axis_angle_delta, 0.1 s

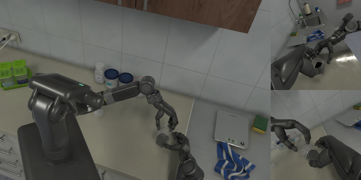R 492 137 66, -32 85 -42, 94 35 0, 60, tips 15 11 125, 21 85 126, 4 88 125, -12 89 122, -28 91 109. L 481 173 117, -19 -32 -93, -86 51 0, 38, tips 15 -20 124, 21 -74 126, 4 -74 125, -12 -67 122, -28 -69 110. Camera -18 -394 1030, 36 64 -68, 90 -44 7

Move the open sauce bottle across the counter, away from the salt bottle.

right position: -0.7 2.1 -0.4; rotation: -0.16 0.04 0.99 0.7; gripper: 6.7; thumb: 0.0 -0.5 0.0; index: 0.0 0.3 0.0; middle: 0.0 0.1 0.0; ring: 0.0 -0.1 0.0; little: 0.0 0.0 0.0
left position: 0.0 0.0 0.0; rotation: 0.94 0.33 0.04 0.1; gripper: 4.0; thumb: 0.0 0.2 0.0; index: -0.1 0.0 0.0; middle: 0.0 0.0 0.0; ring: 0.0 -0.3 0.0; little: 0.0 -0.3 0.0
